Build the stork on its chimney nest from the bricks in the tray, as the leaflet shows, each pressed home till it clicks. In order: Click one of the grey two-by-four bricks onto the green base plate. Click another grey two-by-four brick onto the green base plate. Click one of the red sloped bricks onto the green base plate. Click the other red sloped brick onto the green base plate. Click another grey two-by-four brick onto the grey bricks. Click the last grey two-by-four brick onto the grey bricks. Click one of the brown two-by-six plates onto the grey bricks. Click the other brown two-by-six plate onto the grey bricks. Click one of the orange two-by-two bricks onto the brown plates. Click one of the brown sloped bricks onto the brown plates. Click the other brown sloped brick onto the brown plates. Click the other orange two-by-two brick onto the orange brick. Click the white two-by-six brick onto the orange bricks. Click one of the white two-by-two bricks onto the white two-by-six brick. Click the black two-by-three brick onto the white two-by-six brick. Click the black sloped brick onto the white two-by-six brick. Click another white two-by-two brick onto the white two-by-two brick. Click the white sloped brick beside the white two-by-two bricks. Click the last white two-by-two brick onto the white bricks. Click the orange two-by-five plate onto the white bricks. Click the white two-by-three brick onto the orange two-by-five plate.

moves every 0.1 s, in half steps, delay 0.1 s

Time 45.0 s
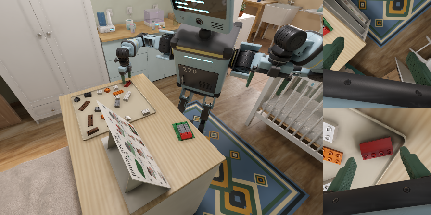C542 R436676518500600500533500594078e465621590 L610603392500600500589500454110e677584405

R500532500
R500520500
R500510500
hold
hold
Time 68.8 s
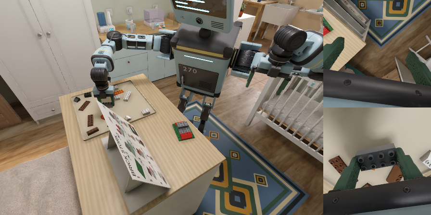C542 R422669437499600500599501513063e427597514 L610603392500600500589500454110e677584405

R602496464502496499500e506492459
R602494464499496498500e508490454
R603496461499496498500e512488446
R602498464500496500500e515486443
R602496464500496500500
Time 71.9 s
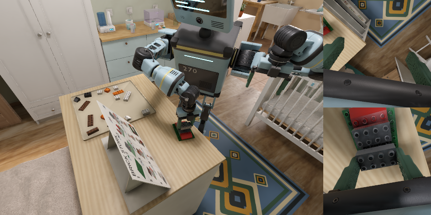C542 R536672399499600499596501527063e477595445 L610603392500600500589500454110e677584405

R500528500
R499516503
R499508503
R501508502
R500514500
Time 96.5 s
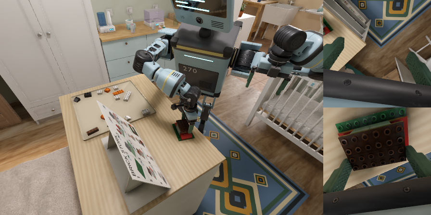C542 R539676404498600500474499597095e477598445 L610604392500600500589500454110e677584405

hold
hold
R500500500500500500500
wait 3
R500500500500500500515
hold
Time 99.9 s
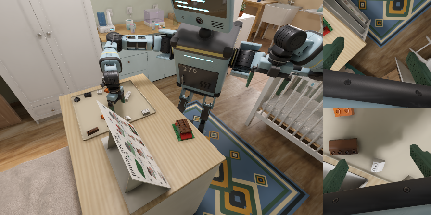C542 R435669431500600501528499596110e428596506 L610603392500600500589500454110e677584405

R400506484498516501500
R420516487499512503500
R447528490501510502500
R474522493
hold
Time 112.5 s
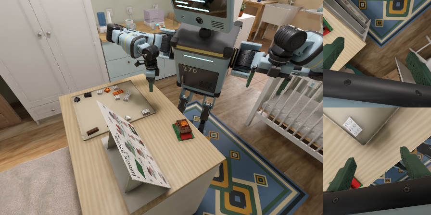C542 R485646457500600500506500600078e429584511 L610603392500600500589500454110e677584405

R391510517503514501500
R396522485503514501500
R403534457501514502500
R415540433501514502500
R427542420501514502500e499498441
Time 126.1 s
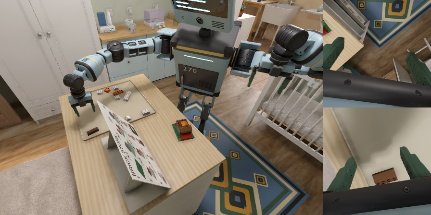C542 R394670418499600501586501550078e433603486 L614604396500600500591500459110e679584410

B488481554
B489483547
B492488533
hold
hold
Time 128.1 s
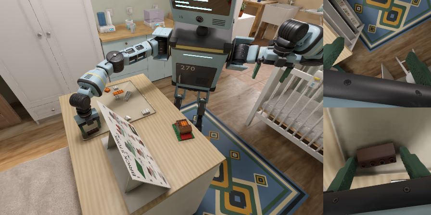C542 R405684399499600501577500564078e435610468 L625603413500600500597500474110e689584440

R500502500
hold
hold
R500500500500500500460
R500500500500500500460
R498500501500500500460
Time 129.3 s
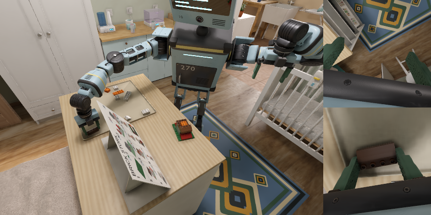C542 R405683399499600501577500564063e435610468 L625603413500600500597500474110e689584440

R529436527500504500500e463448556
R544448543500508500500e458450571
R558468557501508497500e461466579
R569486566501508497500e466480579
R577492569502510499500
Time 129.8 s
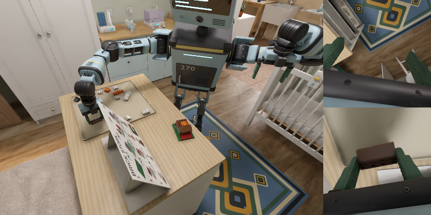C542 R413669407498600500580501560063e426599483 L625603413500600500597500474110e689584440

R583490567502510499500
R588492559501508497500
R596492545501508497500
R603492530502510499500
R607492518500510500500e504488488
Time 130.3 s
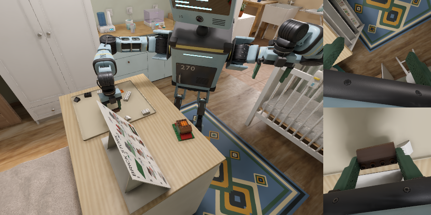C542 R436666424499600500585501553063e420598499 L625603413500600500597500474110e689584440

R607492507499508498500e508486471
R608494498501508497500e515484454
R607494490502510499500
R609492483500510500500
R608496481499508498500
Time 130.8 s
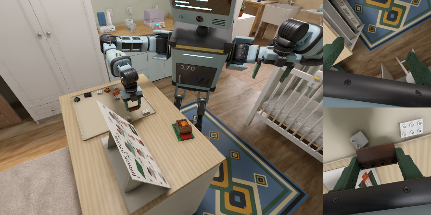C542 R464664426499600500589501545063e423594490 L625603413500600500597500474110e689583440

R604492476499508498500e538484426
R603494474499510498500e549482420
R605494472500510500500e553486420
R604494470500508500500e560490422
R604494470499508498500e564492427
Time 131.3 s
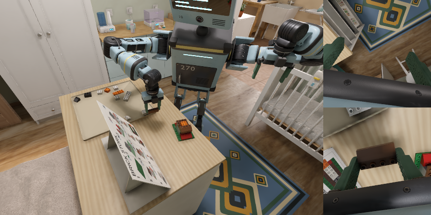C542 R493663421499600500593501537063e435590469 L625603413500600500597500474110e688584439

R604494470499508498500e570490431
R602494470500510500500
R602492470500510500500
R595498473499508498500
R571508480
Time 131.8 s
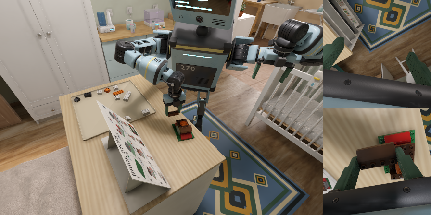C542 R521661413499600500596501529063e456589450 L625603413500600500597500474110e689584440

R548518486497504499500
R523518493
R506512498500500500500
R500506500
hold
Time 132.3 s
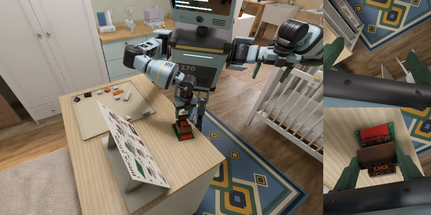C542 R533664410499600499596501526063e465591444 L625603413500600500597500474110e689584440

hold
R498506501
R496512501e500498500
R496524501
R500530500
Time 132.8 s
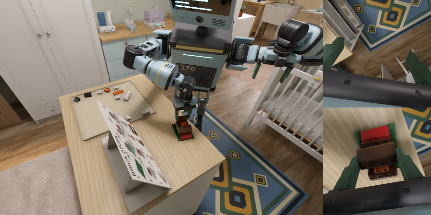C542 R532666410499600499596501526063e465592444 L625603413500600500597500474110e689584440

R502526499
R501516497
R499510498
R499510498
R500514500
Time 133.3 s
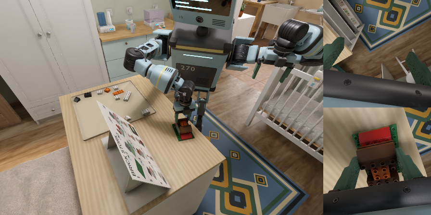C542 R533672410499600499596501527063e466595443 L625603413500600500597500474110e688584439

R500522500
R500530500
R500534500
R500530500
hold
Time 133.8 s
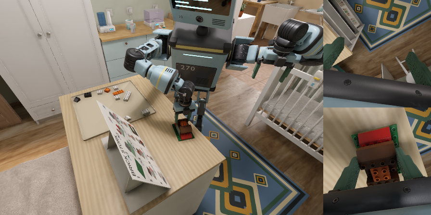C542 R533673410499600499596501526063e466596443 L625603413500600500597500474110e688584439

R500518500
R500508500
R500504500
hold
hold
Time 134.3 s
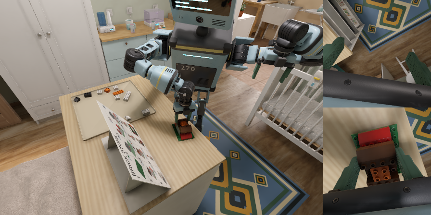C542 R533673410499600499596501526063e466596443 L625603413500600500597500474110e688584439

hold
R500500500500500500500
hold
hold
hold
R500500500500500500515
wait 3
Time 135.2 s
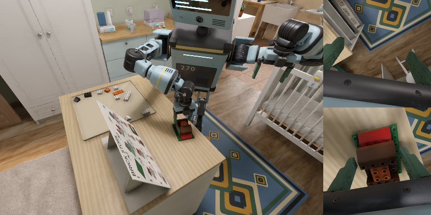C542 R533673410499600499596501527078e466596443 L625603413500600500597500474110e688584439

R500498500
R500478500
R496452501502502499500
R475446518502508499500
R444456540500512500500
R422476555500514500500e422474555
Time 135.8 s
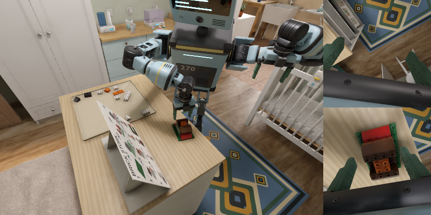C542 R530665411499600499597501524078e463592445 L626603412500600500597500474110e688584439

R410494562501514502500
R408502562503514501500
R410504562502514499500
R409504564500514500500e425502586
R409504564501514502500e428504593
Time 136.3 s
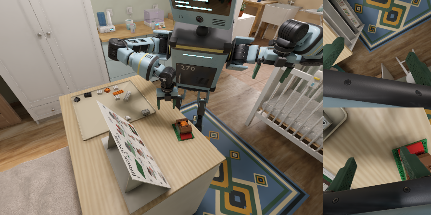C542 R507662427500600499599501511078e440589463 L625603413500600500597500474110e689584440

R409504564503514501500e435510599
R409504564502514499500e441514610
R408504562500514500500
R409506564501514502500
R409508564503514501500
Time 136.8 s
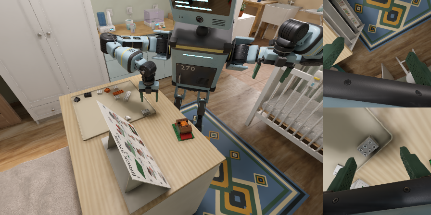C542 R482662443500600499600500498078e423592492 L625603413500600500597500474110e689584440

R409506564503514501500
R409508564501514502500
R409508564500512500500
R407508565502514499500
R409508564503514501500e524544611
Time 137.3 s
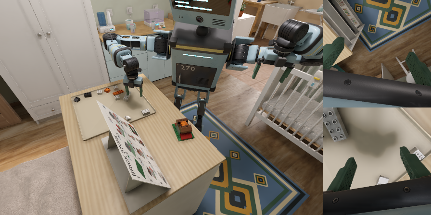C542 R457664460500600500599500485078e418603527 L625603413500600500597500474110e689584440

R409510564501514502500e532546601
R411510563500514500500e536544591
R408510562500514500500
R408510562501514502500
R411510563501514502500e534520556
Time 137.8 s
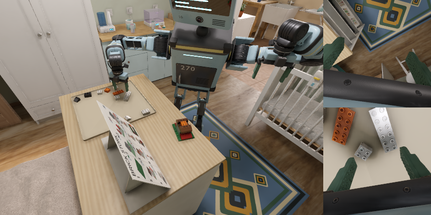C542 R432667477500600500596500472078e426614554 L625603413500600500597500474110e688584439

R411510563501514502500e531522542
R410510562501514502500e525516533
R412510561500514500500e521508526
R429520550502512499500e512506515
R452528533501510502500
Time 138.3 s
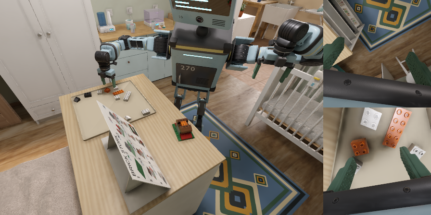C542 R407670493500600500592500460078e434619566 L625603413500600500597500474110e688584439

R476524515
R491508505
hold
hold
hold
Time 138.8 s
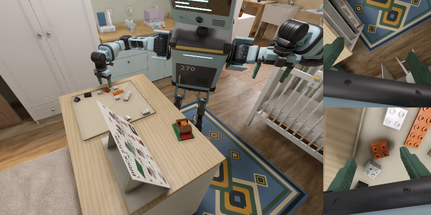C542 R400674498500600501590501456078e435619567 L625603413500600500597500474110e688584439

hold
R504508494500496500468
R508518488500490500500
R505534492
R501544497
R500538500e499504496
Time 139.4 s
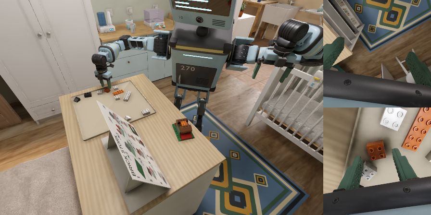C542 R401678496500600501592501460046e434619567 L625603413500600500597500474110e688584439

R500526500e499506496
R500512500e499502498
R500504500e499502498
Re499500498
hold
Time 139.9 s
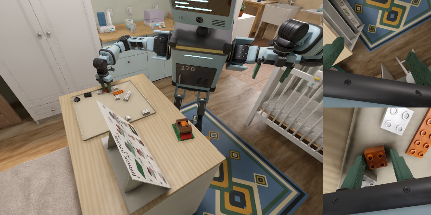C542 R401684496500600501592501460046e434619566 L625603413500600500597500474110e688584439

hold
R500500500500500500460
R500500500500500500460
R500500500500500500460
hold
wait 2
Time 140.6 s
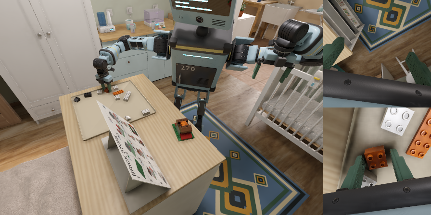C542 R401684496500600501592501460046e434619566 L625603413500600500597500474110e688584439

R500500500500500500460
R500500500500500500469
R500494500
R500470500
R505446496e500498500
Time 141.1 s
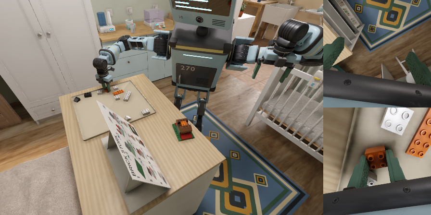C542 R401683496500600501592501460031e434619566 L625603413500600500597500474110e688584439

R525436482500494500500e496498495
R549440465500488500500e491498488
R569458451502488499500e483494478
R579474438500488500500e476484470
R583486437500488500500e472482459
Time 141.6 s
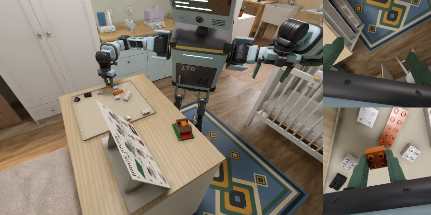C542 R413668488499600501594501467031e432618564 L625603413500600500597500474110e688584439

R585484436499488498500e470484454
R587484435499486498500e466478444
R585486436499486498500e466474432
R587486435499488498500
R585486436500488500500
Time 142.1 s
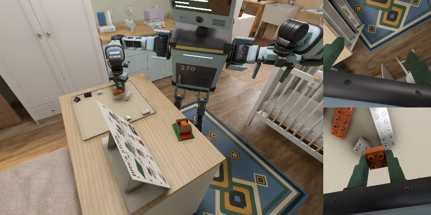C542 R437664471499600500598501478031e424613550 L625603413500600500597500474110e688584439

R585486436500488500500
R587486435499488498500
R587488435499486498500
R587488435499486498500
R585488436499488498500e506454380
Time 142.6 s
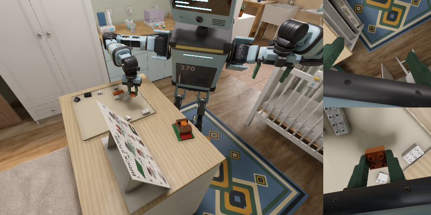C542 R460661455499600501600501490031e417601522 L625603413500600500597500474110e688584439

R585490436500488500500e519454380
R585490436498488501500e529462383
R587492435499488498500e536472386
R587492435499488498500e545476391
R586492438499488498500e553478397
